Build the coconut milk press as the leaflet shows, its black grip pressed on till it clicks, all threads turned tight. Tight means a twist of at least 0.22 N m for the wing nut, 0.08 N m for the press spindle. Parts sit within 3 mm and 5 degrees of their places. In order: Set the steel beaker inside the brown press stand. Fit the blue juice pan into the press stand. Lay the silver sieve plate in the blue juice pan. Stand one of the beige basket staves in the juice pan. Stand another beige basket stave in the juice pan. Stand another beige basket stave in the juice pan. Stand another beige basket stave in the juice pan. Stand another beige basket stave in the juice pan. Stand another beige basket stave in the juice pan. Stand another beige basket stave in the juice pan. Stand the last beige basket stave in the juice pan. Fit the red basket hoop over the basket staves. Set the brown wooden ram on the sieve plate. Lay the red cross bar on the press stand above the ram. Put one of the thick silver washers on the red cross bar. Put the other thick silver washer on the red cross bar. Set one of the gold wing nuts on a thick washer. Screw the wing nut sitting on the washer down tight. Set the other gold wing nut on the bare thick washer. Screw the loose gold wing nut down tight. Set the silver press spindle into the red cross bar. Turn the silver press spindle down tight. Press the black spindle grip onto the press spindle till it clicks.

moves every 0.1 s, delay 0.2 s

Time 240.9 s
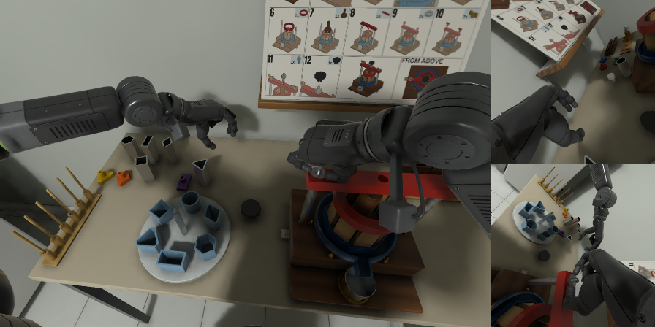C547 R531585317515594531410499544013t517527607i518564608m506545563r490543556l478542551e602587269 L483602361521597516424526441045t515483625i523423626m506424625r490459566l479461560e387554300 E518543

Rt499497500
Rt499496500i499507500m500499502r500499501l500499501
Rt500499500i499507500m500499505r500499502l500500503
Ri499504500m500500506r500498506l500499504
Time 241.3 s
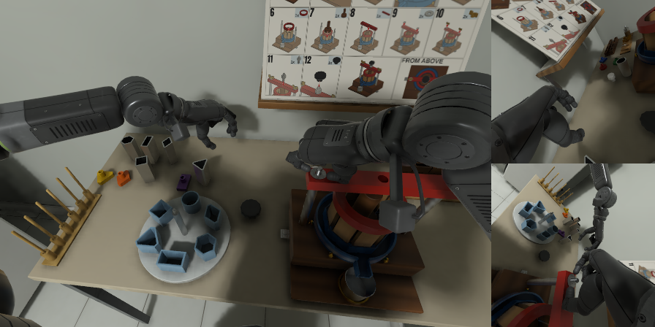C547 R531585317515594531410499544018t517523607i518567608m506545563r490543556l478542551e602587268 L483602361521597516424526441045t515483625i523423626m506424625r490459566l479461560e387554300 E518543

Rm500500506r500499504l501497504
Ri500499500m500500506r500497504l501498505
Rt500500499m500499505r500498504
hold
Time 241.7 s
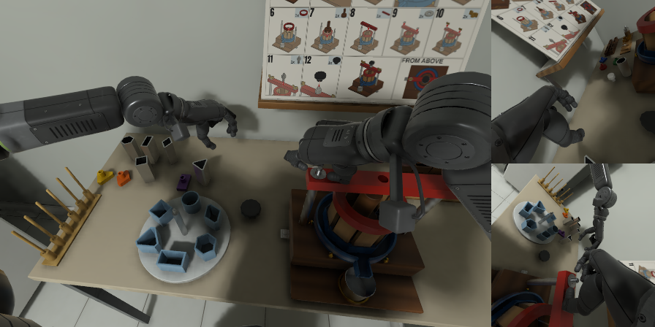C547 R531585316515594531410499544021t517523607i517572608m506545570r490541561l478540556e602587268 L483602361521597516423526441045t515483625i523423626m506424625r490459566l479461560e387554300 E518543

Rl500500502
Rm500500501r500501501
Rr500501501
R501495499r500501501
R501487499r500501501
R501483499499501501500t500498500i500502499
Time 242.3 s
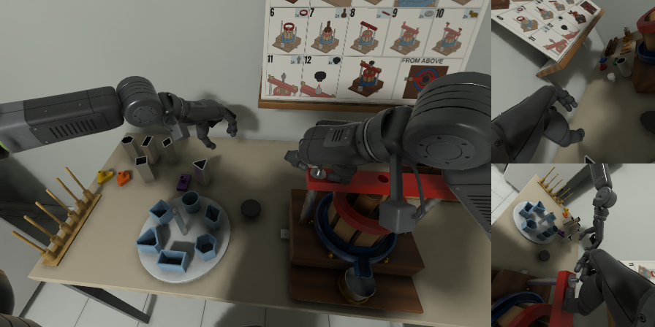C547 R531585316515594531410499544020t517523606i517571608m506544574r490540565l478539560e602587268 L483602361521597516424526441045t515483625i523423626m506424625r490459566l479461560e387554300 E518543

R502485500498504502500
R507492504497508503500i500501500
R515497509496512503500
R526502515494515504500
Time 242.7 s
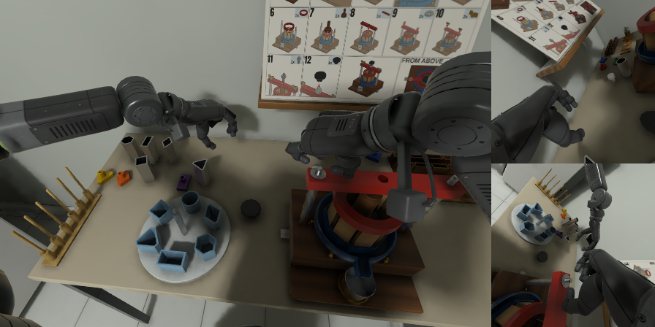C547 R532580317514594530411499546022t517521606i517573607m506544574r490540566l478539560e602584270 L483602361521597516424526441045t515483625i523423626m506424625r490459566l479461560e387554300 E518543

R537505520494517505500
R544509523494518505500
R547512523494517505500
R547516522495516505500
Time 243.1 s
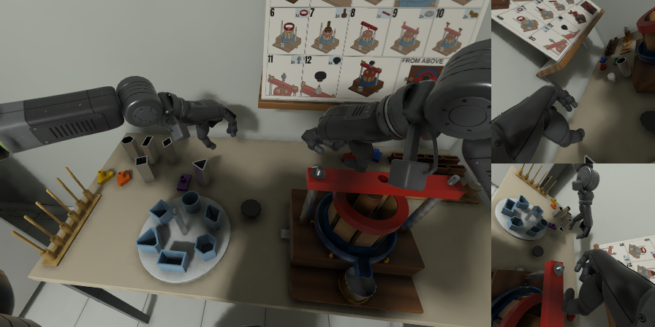C547 R541581322514597520422498562023t517521606i517573608m506544574r490541566l478539560e605584268 L483602361521597516424526441045t515483625i523423626m506424625r490459566l479461560e388554300 E518543

R547519519496516505500
R548522518496516504500
R549525517496516505500
R548528516496515505500
